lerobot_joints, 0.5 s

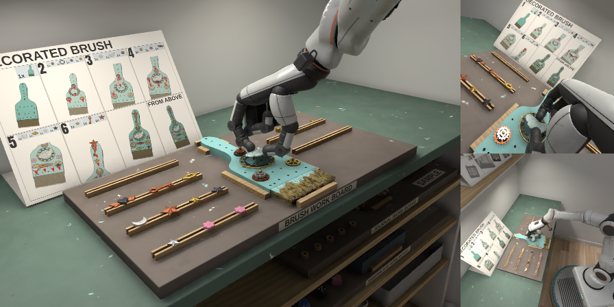R joints 55 16 106 35 52 -88, 499 -379 856, 6 14 -99, 98 -17 3, 8, tips 25 46 154, 25 87 158, 9 64 89, -14 61 80, -32 59 72. Torso joints 369. Base. Camera 183 320 1205, 44 -80 -41, -89 -46 -4
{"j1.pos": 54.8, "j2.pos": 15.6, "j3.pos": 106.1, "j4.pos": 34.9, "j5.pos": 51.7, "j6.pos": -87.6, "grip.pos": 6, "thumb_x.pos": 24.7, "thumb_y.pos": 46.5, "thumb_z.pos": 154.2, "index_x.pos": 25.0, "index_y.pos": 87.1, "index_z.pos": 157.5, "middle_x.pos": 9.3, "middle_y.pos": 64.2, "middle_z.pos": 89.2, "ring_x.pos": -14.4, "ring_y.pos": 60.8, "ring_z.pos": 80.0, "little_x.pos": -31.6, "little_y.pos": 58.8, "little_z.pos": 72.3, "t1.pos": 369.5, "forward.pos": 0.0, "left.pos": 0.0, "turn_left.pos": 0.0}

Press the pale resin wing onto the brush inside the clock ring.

{"j1.pos": 55.2, "j2.pos": 16.8, "j3.pos": 105.1, "j4.pos": 35.0, "j5.pos": 53.9, "j6.pos": -90.8, "grip.pos": 0, "thumb_x.pos": 25.9, "thumb_y.pos": 60.4, "thumb_z.pos": 148.2, "index_x.pos": 27.6, "index_y.pos": 71.8, "index_z.pos": 149.3, "middle_x.pos": 9.3, "middle_y.pos": 64.2, "middle_z.pos": 89.1, "ring_x.pos": -14.6, "ring_y.pos": 61.1, "ring_z.pos": 79.9, "little_x.pos": -30.6, "little_y.pos": 58.8, "little_z.pos": 72.8, "t1.pos": 369.5, "forward.pos": 0.0, "left.pos": 0.0, "turn_left.pos": 0.0}
